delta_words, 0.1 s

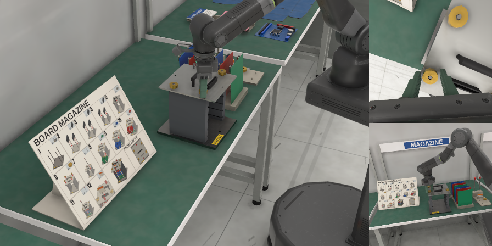R 63 891 1533, 0 100 0, -3 0 100, 37. Base. Camera 1906, 0 55 83, 100 0 0

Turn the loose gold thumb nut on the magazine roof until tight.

R down 1 near 1 cw 24 close 14 B500500500
